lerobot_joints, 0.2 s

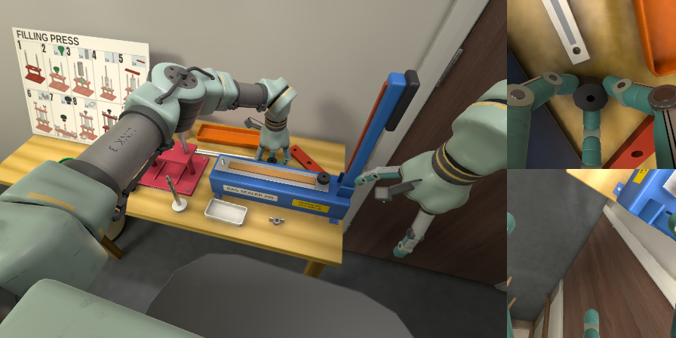R joints 97 44 -90 131 -127 106 -129, 413 -166 1071, 17 4 -99, 98 5 17, 142, tips 0 -82 147, 71 41 147, -71 41 147. L joints 86 11 -117 52 -98 77 32, 624 121 879, 0 1 -100, 97 25 0, 27, tips 0 21 147, 20 -11 146, -19 -10 146. Torso joints 446. Base. Head 17 50. Camera 101 22 1476, 61 19 -77, 29 -96 0
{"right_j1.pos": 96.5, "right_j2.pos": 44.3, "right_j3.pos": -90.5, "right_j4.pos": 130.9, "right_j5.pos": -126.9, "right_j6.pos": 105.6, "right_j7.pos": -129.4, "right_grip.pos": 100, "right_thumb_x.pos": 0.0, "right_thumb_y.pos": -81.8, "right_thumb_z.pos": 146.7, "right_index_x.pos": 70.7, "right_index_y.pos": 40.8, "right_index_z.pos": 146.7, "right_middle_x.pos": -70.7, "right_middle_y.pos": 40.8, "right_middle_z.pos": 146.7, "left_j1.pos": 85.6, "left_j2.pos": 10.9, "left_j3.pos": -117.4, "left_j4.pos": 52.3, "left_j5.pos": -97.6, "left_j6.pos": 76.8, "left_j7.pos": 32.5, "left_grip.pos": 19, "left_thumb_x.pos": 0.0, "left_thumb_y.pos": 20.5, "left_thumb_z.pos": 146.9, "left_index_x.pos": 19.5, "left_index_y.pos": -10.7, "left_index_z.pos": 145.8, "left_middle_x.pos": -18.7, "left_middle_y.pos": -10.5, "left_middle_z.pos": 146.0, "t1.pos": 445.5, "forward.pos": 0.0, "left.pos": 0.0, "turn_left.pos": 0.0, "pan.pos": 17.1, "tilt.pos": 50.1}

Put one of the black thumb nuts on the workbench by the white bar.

{"right_j1.pos": 96.6, "right_j2.pos": 44.3, "right_j3.pos": -90.5, "right_j4.pos": 130.9, "right_j5.pos": -126.9, "right_j6.pos": 105.6, "right_j7.pos": -129.4, "right_grip.pos": 100, "right_thumb_x.pos": 0.0, "right_thumb_y.pos": -81.8, "right_thumb_z.pos": 146.7, "right_index_x.pos": 70.7, "right_index_y.pos": 40.8, "right_index_z.pos": 146.7, "right_middle_x.pos": -70.7, "right_middle_y.pos": 40.8, "right_middle_z.pos": 146.7, "left_j1.pos": 85.5, "left_j2.pos": 10.9, "left_j3.pos": -117.4, "left_j4.pos": 52.3, "left_j5.pos": -97.6, "left_j6.pos": 76.8, "left_j7.pos": 32.4, "left_grip.pos": 18, "left_thumb_x.pos": 0.0, "left_thumb_y.pos": 21.1, "left_thumb_z.pos": 146.4, "left_index_x.pos": 20.1, "left_index_y.pos": -11.3, "left_index_z.pos": 146.3, "left_middle_x.pos": -18.7, "left_middle_y.pos": -11.0, "left_middle_z.pos": 146.0, "t1.pos": 445.5, "forward.pos": 0.0, "left.pos": 0.0, "turn_left.pos": 0.0, "pan.pos": 17.0, "tilt.pos": 50.0}
